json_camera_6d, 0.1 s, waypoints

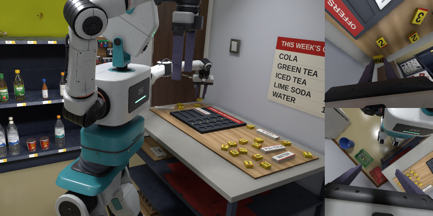R 60 -108 848, -5 95 31, 31 -28 91, 128. L 251 -76 1931, -5 74 67, -100 -4 -4, 35. Base. Camera 584, 5 -95 -31
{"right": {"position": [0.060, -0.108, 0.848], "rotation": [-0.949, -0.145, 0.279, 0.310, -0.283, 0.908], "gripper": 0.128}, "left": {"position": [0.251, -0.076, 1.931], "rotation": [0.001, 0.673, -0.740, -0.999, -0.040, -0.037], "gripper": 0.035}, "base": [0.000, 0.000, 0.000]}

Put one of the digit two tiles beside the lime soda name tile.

{"right": {"position": [0.060, -0.107, 0.849], "rotation": [-0.949, -0.145, 0.279, 0.310, -0.283, 0.908], "gripper": 0.128}, "left": {"position": [0.254, -0.079, 1.912], "rotation": [-0.020, 0.673, -0.740, -0.999, -0.050, -0.019], "gripper": 0.025}, "base": [0.000, 0.000, -0.001]}
